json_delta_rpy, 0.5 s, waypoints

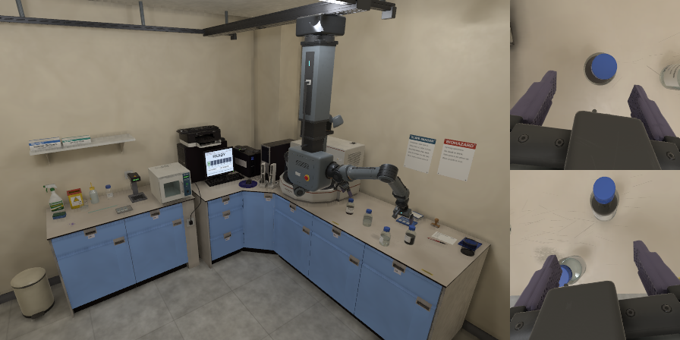R 389 -553 1092, 48 6 -87, 11 -99 0, 94. L 499 7 1052, 47 -15 -87, -31 -95 0, 94. Base. Camera -1474 -1363 2124, 54 76 -35, 81 -58 0

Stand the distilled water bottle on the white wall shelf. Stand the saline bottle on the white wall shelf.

{"right": {"position": {"x": 33.9, "y": -45.4, "z": -99.8}, "rotation": {"roll": 2.8, "pitch": -24.3, "yaw": 5.0}}, "left": {"position": {"x": -33.2, "y": 13.5, "z": -71.0}, "rotation": {"roll": -8.1, "pitch": -22.6, "yaw": -13.0}}, "base": {"forward": -0.1, "left": 0.1, "turn_left": 0.0}}
